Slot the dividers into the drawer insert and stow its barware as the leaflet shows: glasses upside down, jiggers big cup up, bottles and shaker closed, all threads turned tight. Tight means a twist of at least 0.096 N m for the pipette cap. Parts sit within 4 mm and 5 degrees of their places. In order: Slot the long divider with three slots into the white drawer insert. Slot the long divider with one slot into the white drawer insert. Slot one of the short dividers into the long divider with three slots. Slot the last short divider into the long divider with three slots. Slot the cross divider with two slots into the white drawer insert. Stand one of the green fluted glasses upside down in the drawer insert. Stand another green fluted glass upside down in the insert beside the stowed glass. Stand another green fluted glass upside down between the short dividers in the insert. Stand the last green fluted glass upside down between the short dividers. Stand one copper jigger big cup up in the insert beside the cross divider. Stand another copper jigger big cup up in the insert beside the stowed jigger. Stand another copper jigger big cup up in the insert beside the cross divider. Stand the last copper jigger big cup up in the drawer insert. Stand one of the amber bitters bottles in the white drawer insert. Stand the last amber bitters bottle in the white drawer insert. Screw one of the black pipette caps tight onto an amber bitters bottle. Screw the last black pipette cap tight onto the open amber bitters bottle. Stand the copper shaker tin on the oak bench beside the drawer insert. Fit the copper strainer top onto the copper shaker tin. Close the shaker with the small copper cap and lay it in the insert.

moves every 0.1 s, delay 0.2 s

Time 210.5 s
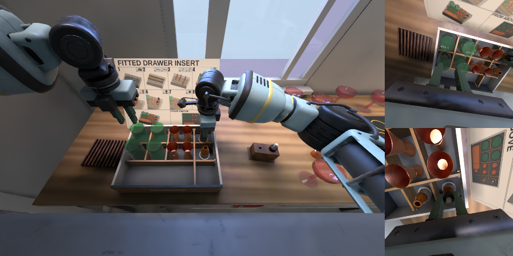C552 R512612325500600500496500600036e583566296 L450582314500600500600500500030e382530276 E500552

R500497500
R500485500
R503472499500499500500
R515470496500494501500
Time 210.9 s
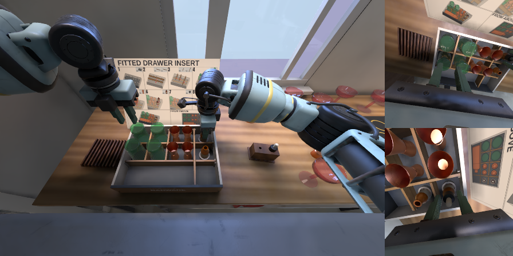C552 R512612325500600500496500600038e583566296 L450582314500600500600500500030e382530276 E500552

R525475493500486500503
R518486495500470500500e517487497
R506496498500454500500e509481500
R500500500500447500500e504483501
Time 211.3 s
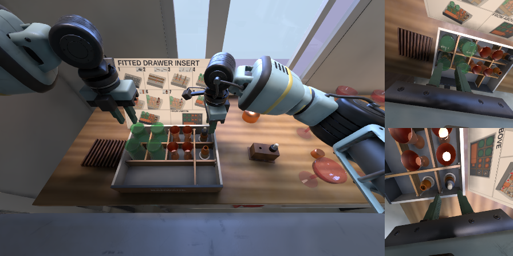C552 R518600323500600500485500599041e588560295 L450582314501600500600499500030e382530276 E500552

R500499501500447499500
R500500500500446499500
R500501500500445500500
R500500500500446500500
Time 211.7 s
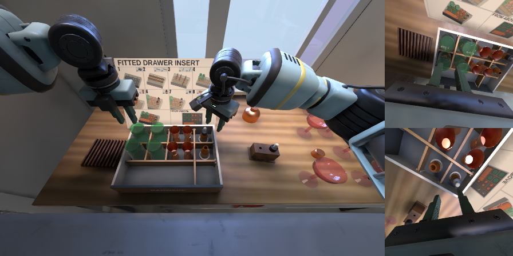C552 R519599323500600500422500563041e591554295 L450582314501600500600499500030e382530276 E500552

R500500500500446500500
R500500500500446500500
R503500499500449500500
R520498495500461500500
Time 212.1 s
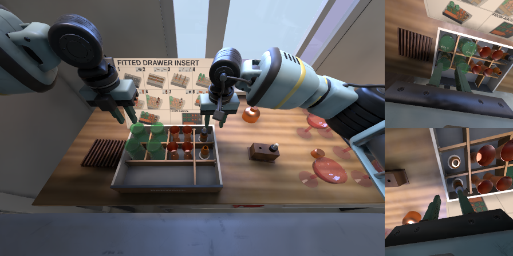C552 R519599323500600500401500484041e591553295 L450582314500600500600500500030e382530276 E500552

R538496490500474500500
R547496487500480500500
R547498487500481500500e542496476
R546499487500482500500
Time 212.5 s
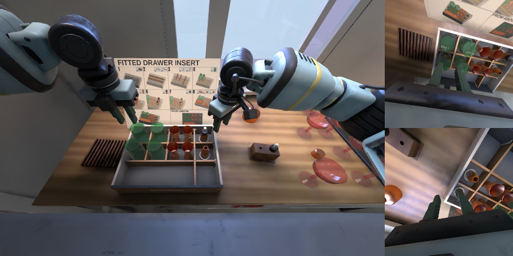C552 R530597320500600500430500428041e604553289 L450582314501600500600499500030e382530276 E500552

R546500488499482500500
R547502487499482500500
R547503487500482500500
R545507488500481500500
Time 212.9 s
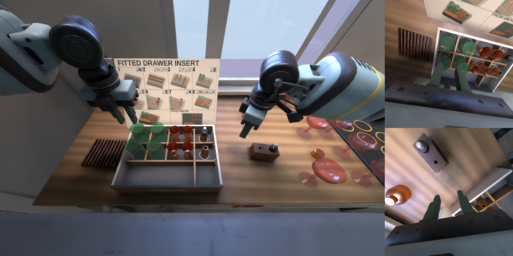C552 R549597315499600500450500413041e617552280 L450582314501600500600499500030e382530276 E500552

R543511489500482499500
R535516491500485499500
R524518493500489500500
R515514496500494500500
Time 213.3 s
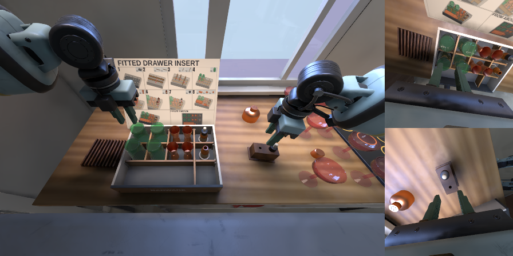C552 R569600310499600500476500403041e632553265 L450582314501600500600499500030e382530276 E500552

R507507498499497500500
R502502500
hold
hold
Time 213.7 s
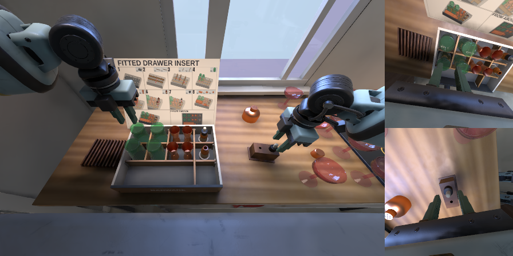C552 R576606308499600500487499401041e636554258 L450582314501600500600499500030e382530276 E500552

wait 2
R499510500501500499500
R499519500
R500519500500500499500e499503501
R500514501
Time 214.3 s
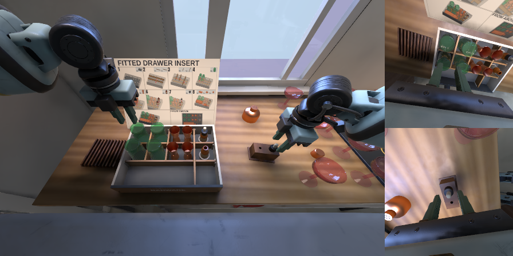C552 R576608308500600500487500401041e636555258 L450582314501600500600499500030e382530276 E500552

R500509500
R500506500
R500503500
hold
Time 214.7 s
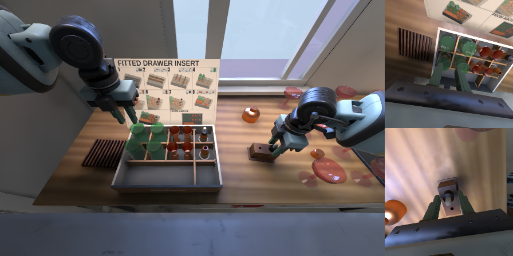C552 R576615308501600500487500401041e635556258 L450582314500600500600500500030e382530276 E500552

hold
R500500500500500500460
hold
hold
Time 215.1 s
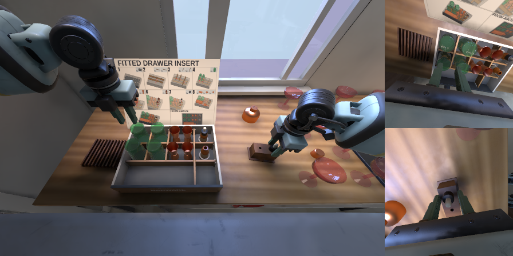C552 R576615308501600500487500401041e635556258 L450582314500600500600500500030e382530276 E500552

hold
hold
hold
R500484500
R499469500
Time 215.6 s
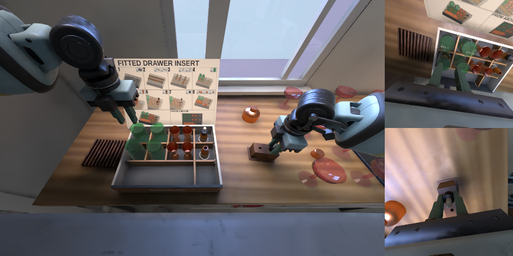C552 R576615308501600500487500401024e635556258 L450582314500600500600500500030e382530276 E500552

R496465500500497500500
R492468499500493500500
R485478499500488500500
R479489500500484500500
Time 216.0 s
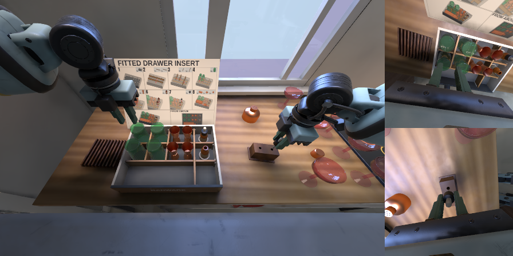C552 R575603308501600500491500400024e635553259 L450582314500600500600500500030e382531276 E500552

R476495500500482500500
R475498500500481500500e486498519
R476499500500481500500e486497518
R476499499500481500500
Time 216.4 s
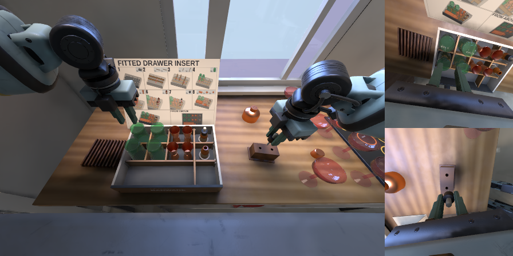C552 R566598307500600500516500401024e631552265 L450582314500600500600500500030e382530276 E500552

R476498499500481500500
R476498500500481500500
R476499500500481500500
R476499499500481501500
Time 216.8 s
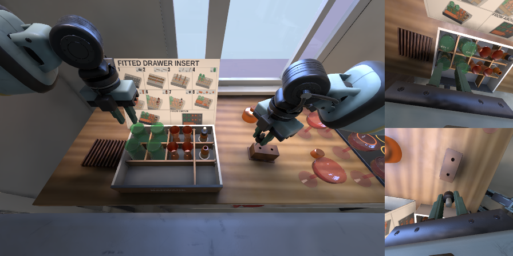C552 R555598307501600501544500410024e625552273 L450582314500600500600500500030e382530276 E500552

R476498499500481501500
R476498500500481500500
R476499500500481500500
R476499499500482500500
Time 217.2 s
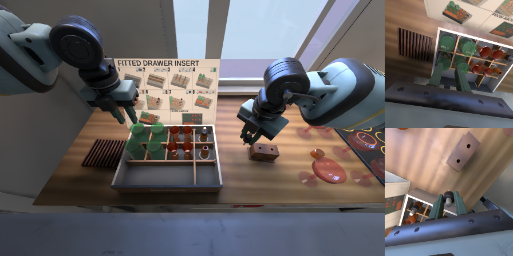C552 R543597307500600500571500430024e615552282 L450582314500600500600500500030e382530276 E500552

R476499499500481500500
R476499500500481500500
R476498500500481500500e479496513
R476498499500481500500e479495512
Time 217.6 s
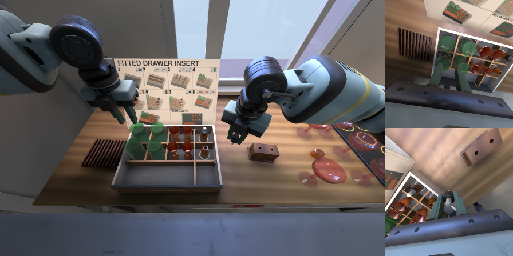C552 R533596306500600500587500450024e609552287 L450582314500600500600500500030e382530276 E500552

R475499499500481500500
R476499500500481500500
R476499500500481500500
R477499499500482501500
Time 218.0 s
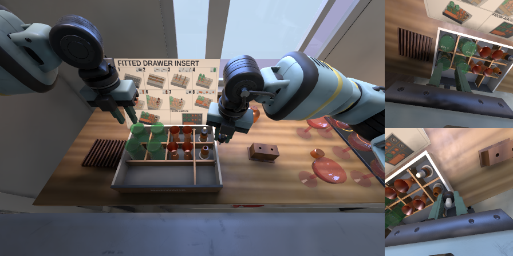C552 R521596306500600500598500481024e597551293 L450582314500600500600500500030e382530276 E500552

R481505499500485501500
R486510500500489500500
R492509500500494500500
R496504500500497500500
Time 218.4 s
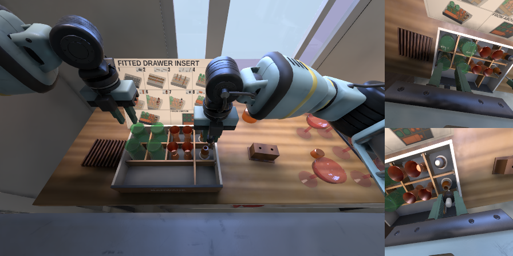C552 R513598306500600500600500504024e589552296 L450582314500600500600500500030e382530276 E500552

hold
hold
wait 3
R500510499504500500500
R501519499508500500500
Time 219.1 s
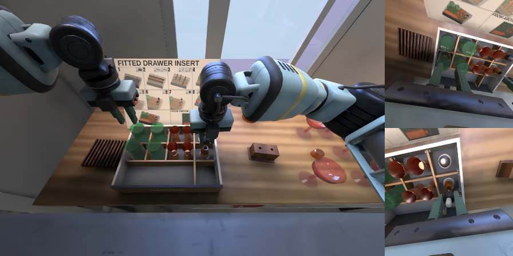C552 R512599306500600500600500507024e588553296 L450582314500600500600500500030e382530276 E500552

R501520499508500500500
R500516500506499501500
R500512500505499500500
R500509499504499500500
